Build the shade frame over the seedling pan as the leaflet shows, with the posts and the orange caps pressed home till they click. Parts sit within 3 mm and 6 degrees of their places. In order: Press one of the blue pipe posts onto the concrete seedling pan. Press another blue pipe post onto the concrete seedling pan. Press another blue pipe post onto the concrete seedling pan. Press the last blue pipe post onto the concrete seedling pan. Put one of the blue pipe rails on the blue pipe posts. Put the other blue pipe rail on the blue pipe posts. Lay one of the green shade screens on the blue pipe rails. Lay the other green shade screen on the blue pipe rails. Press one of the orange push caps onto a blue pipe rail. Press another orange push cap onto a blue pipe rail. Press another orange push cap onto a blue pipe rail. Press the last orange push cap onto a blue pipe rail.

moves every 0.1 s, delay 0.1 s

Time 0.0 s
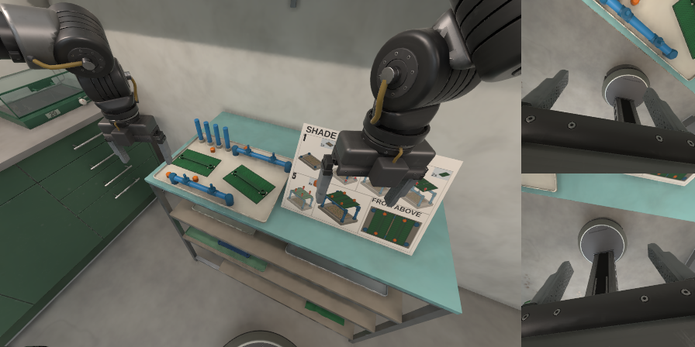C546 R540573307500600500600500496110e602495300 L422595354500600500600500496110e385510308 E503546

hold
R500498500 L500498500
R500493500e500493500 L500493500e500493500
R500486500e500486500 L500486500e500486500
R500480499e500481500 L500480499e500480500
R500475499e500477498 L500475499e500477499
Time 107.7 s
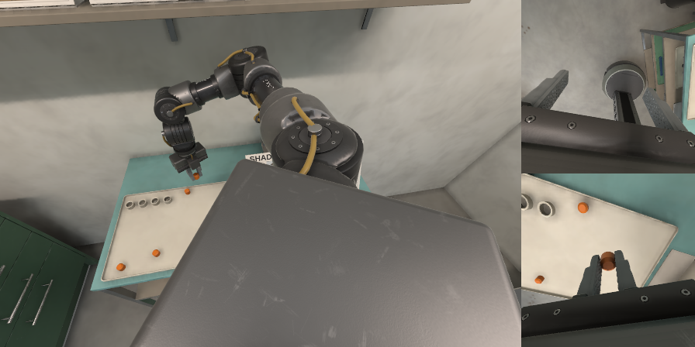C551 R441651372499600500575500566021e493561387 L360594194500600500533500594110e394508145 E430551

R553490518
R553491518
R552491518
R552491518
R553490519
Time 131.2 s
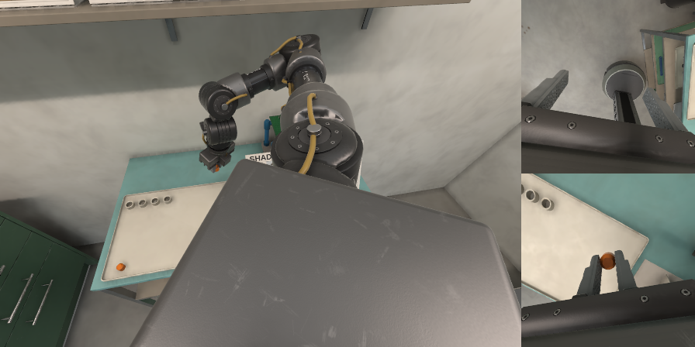C551 R461640375476595520564500577021e524556390 L360594194500600500533500594110e394508145 E430551

R541492538500510500500
R541492539501511500500
R539492540501511500500
R538492542500511500500
R537493544500511500500e532494486
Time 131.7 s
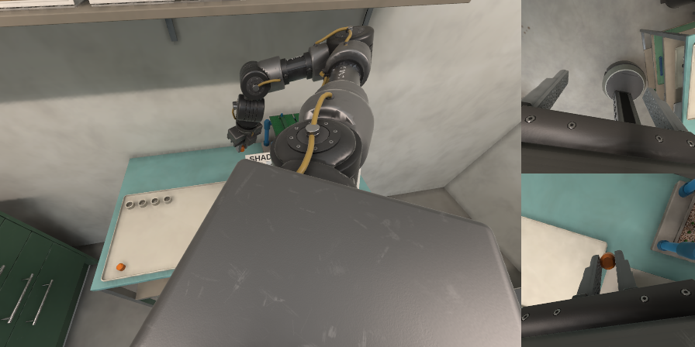C551 R482636396480595524578500563021e551550384 L360594194500600500533500594110e393508145 E430551

R537493545500510500500e526498488
R535493545501510500500
R535494545501510500500
R533494546500509500500
R532494547500506499500
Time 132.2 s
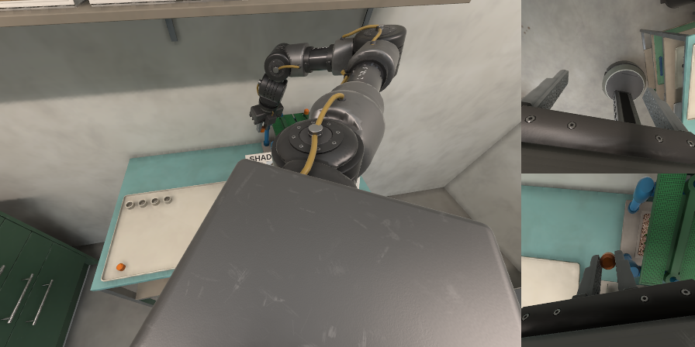C551 R501633421485595527588501547021e564547378 L360594194500600500533500594110e393508145 E430551

R531494546501503499500
R531495547
R528497545e493505505
R525499541e487506507
R518502530
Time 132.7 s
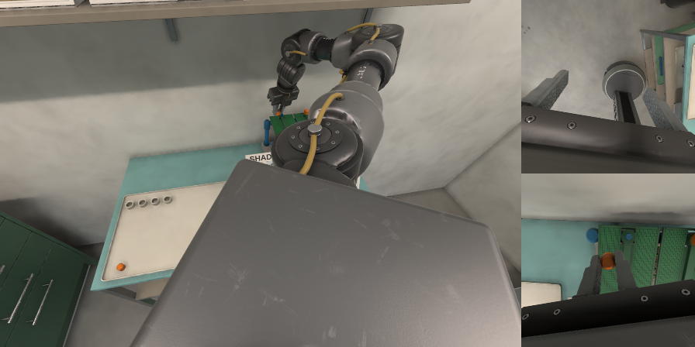C551 R517630445486595527590500544021e563547379 L360594194500600500533500594110e394508145 E430551

R512503520
R505502510
hold
hold
hold
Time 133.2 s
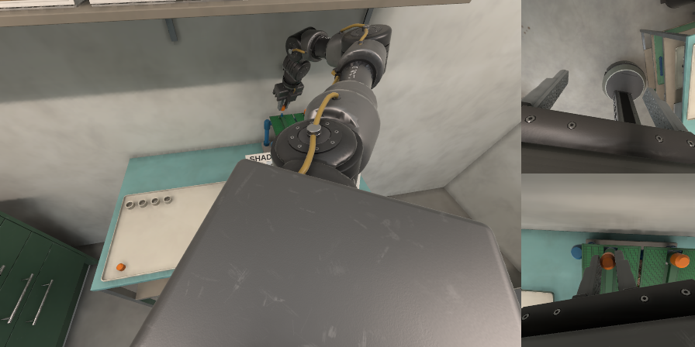C551 R522631453487595528590500544021e558548381 L360594194500600500533500594110e394508145 E430551

R500506499
R500512500
R500514500
R500512500
R500512499
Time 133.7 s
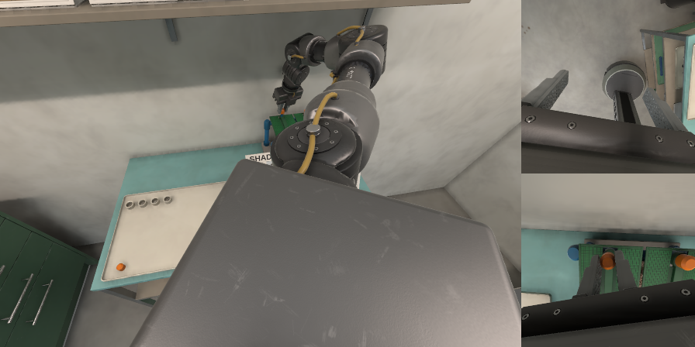C551 R522636453487595528590500544021e557549381 L360594194500600500533500594110e394508145 E430551

R500512499
R500511500
R500510501
R500509500499500500500
hold
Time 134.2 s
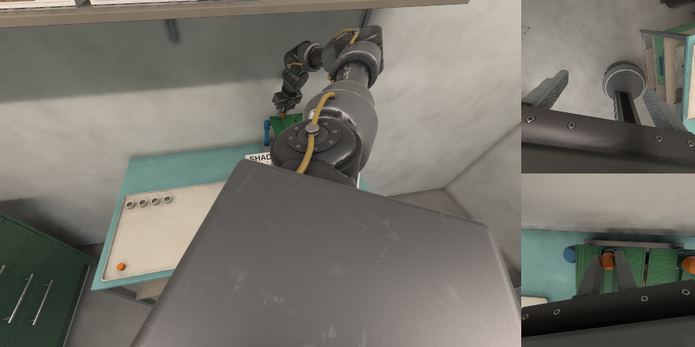C550 R521640454486595529590500544021e556550383 L360594194500600500533500594110e393509146 E430551

hold
hold
hold
R500509501
R500508501
R500505501
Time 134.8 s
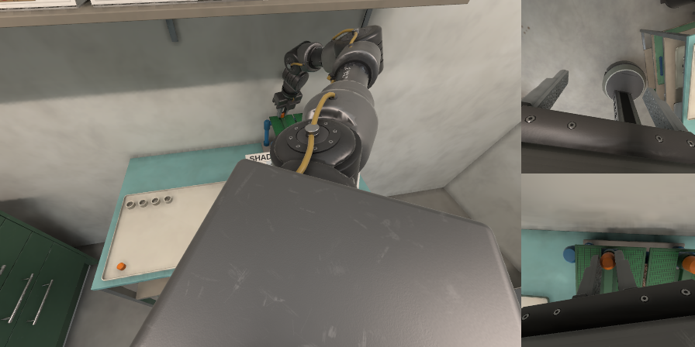C550 R522640454486595529590500543021e556550383 L360594194500600500533500594110e394509146 E430551

R500502500499500500515
R500501500499500500500
hold
hold
R500497499
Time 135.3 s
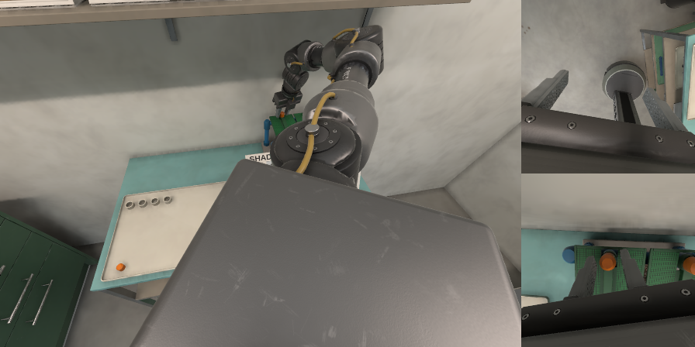C551 R521640453486595528590500543036e556550382 L360594194500600500533500594110e394508144 E430551

R500489498
R499482498
R493483492
R485488483500499500500
R474493473499498500500
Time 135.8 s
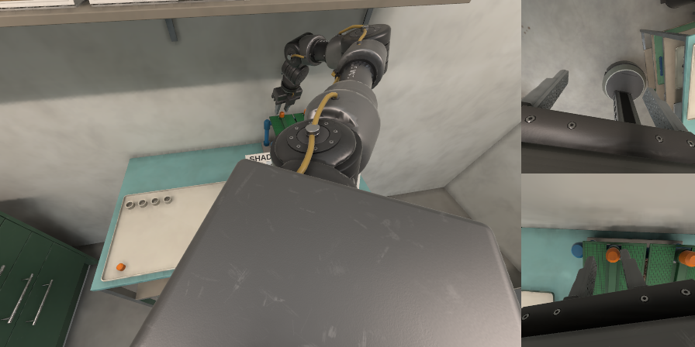C551 R519634450486595528590500544036e558548381 L360594194500600500533500594110e393508145 E430551

R466497465499496499500
R461501461499494499500
R459503459499493500500
R459504460498493500500
R459505460498493499500
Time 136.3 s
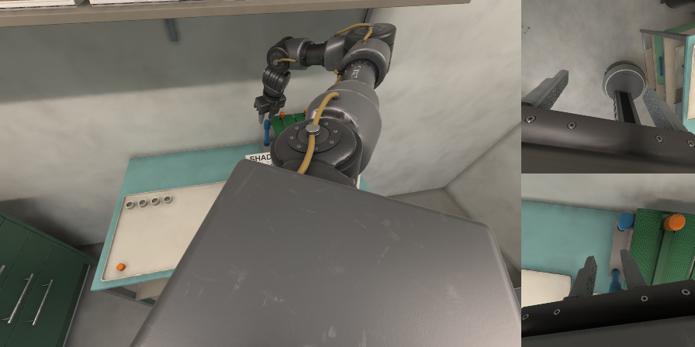C551 R501633431485595525586500552036e560548380 L360594194500600500533500594110e394508145 E430551

R458506461499493499500
R456507461499493500500
R456507463498493500500
R456507464498493499500
R455508466499493499500
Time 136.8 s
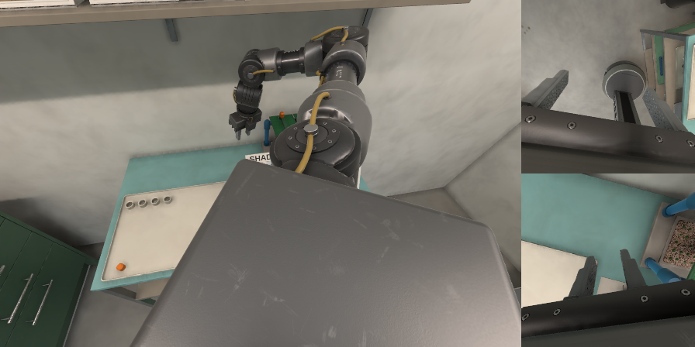C551 R478637410483596521578500562036e548550385 L360594194500600500533500594110e394508145 E430551

R454508466499493499500
R455508466499493499500e455507510
R455508466499493499500e452508506
R454507466499493500500e452507504
R456509464498493499500
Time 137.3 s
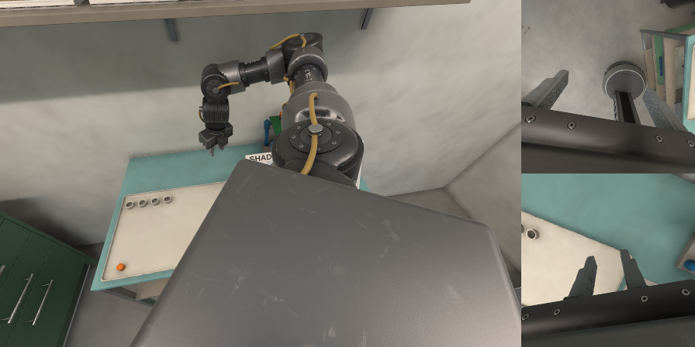C551 R454641391482597517570500572036e525555390 L360594194500600500533500594110e394508145 E430551

R456507464499493499500
R457508462499493499500
R459508461499493499500
R461508460499493499500
R462508457499493500500
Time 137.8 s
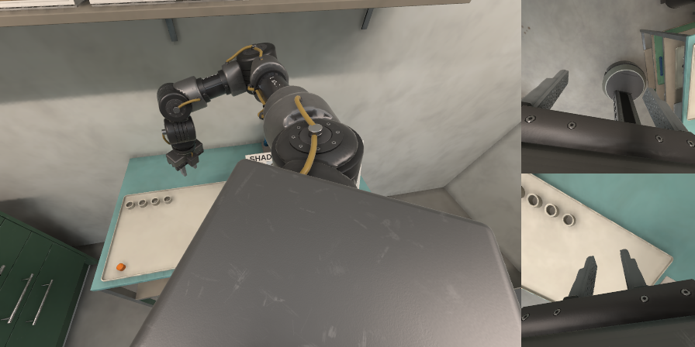C551 R431646371482598513560500580036e498560388 L360594194500600500533500594110e394508145 E430551

R463507457500493500500e452507483
R464507456500493499500e450505479
R464507456499493499500e452506476
R466508455499493499500e453499474
R467508454499493499500e454498471
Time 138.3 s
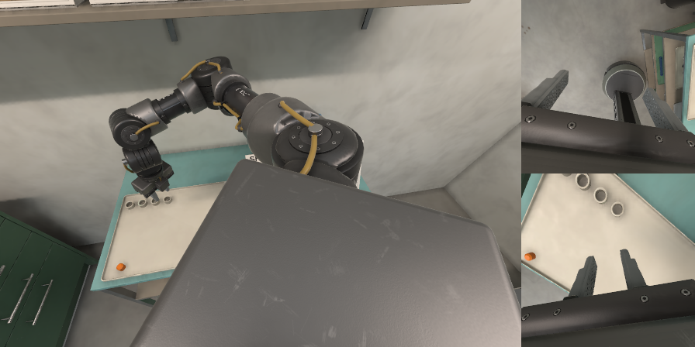C551 R411650347482598510549500587036e471564377 L360594194500600500533500594110e394508145 E430551

R467509454500493499500e457503468
R468510454500493499500e461507466
R469512454499494500500
R469514454499494500500
R470517455500495499500
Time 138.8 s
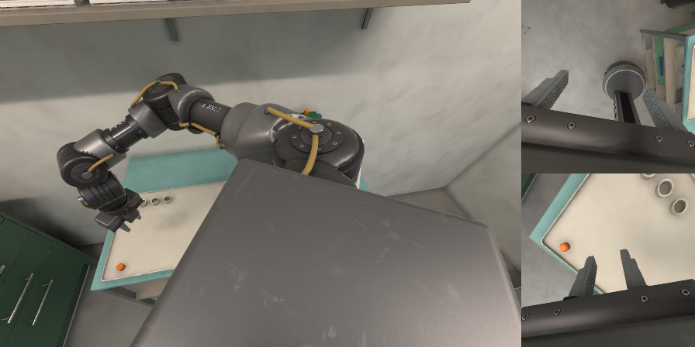C551 R394656322483598507538500593036e449566359 L360594194500600500533500594110e394508145 E430551

R471520456500496499500
R475525461
R479529467500499501500
R487529479
R494524490
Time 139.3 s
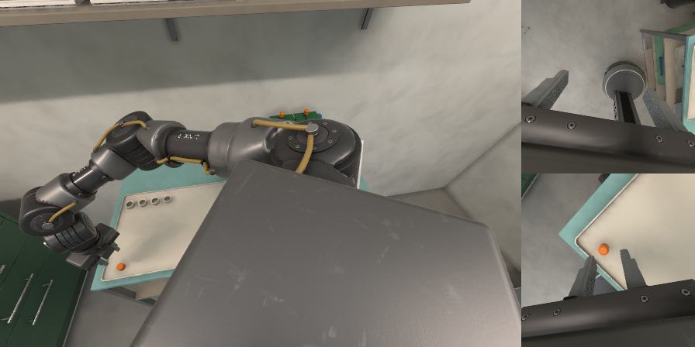C551 R381669301484599506533500594036e435576336 L360594194500600500533500594110e394508145 E430551

R498514498
R500505500
hold
hold
R500509500
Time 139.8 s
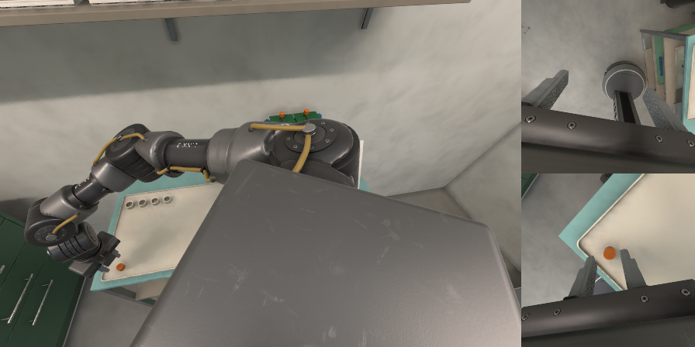C551 R380674300483598506533500594036e434580331 L360594194500600500533500594110e394508145 E430551

R500518500
R501522500
R500521500
R501519500
R500514500
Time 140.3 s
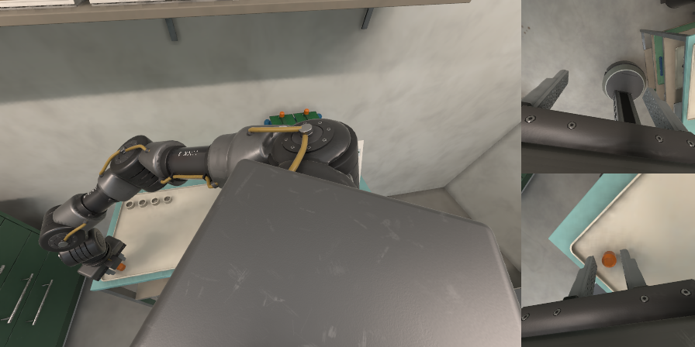C551 R380683300484598506533500594036e435585328 L360594194500600500533500594110e394508145 E430551

R500508500
hold
hold
R500499500500500500464
hold
hold
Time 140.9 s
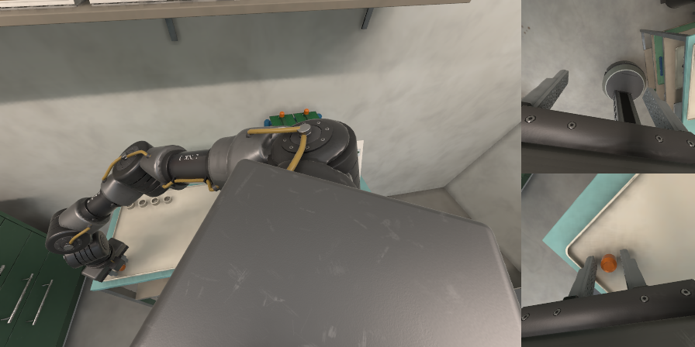C551 R380686300483598506533500594036e436588326 L360594194500600500533500594110e394508145 E430551

hold
hold
hold
R501498501
R501488501
R501476503
